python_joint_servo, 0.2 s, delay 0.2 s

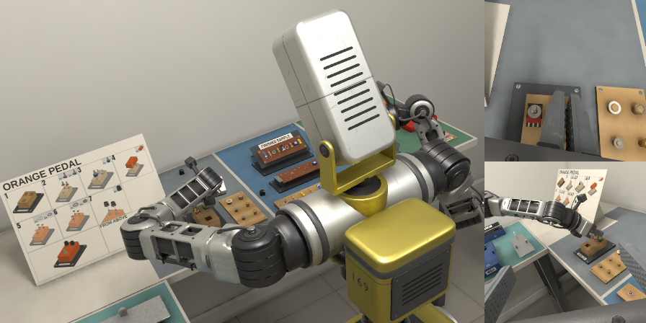R joints 11 32 27 143 -83 82 -12, 339 -171 307, 49 84 -23, 86 -50 -3, 110. L joints 78 32 -94 88 -139 53 64, 621 113 80, 69 -13 -71, -18 -98 0, 4. Torso joints 433. Base. Camera -596 510 982, 77 -34 -53, -48 -87 -14
right.servo_j([0.193, 0.559, 0.471, 2.489, -1.449, 1.438, -0.207])
right.gripper.move(0.110)
left.servo_j([1.368, 0.567, -1.633, 1.539, -2.429, 0.927, 1.109])
left.gripper.move(0.004)
torso.move(0.433)
base.move(0.000, 0.000, 0.000)

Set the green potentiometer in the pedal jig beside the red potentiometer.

left.servo_j([1.359, 0.563, -1.635, 1.532, -2.439, 0.920, 1.113])
left.gripper.move(0.000)
